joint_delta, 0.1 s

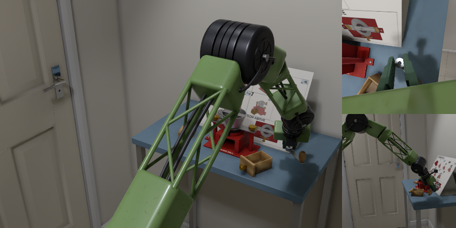R joints 15 46 88 41 20 121, 1051 -219 51, 54 8 -84, 15 -99 0, 20. Torso joints 580. Base. Camera -266 -352 832, 82 36 -45, 39 -92 -3

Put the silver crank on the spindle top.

R487486483497557453491 B500500500
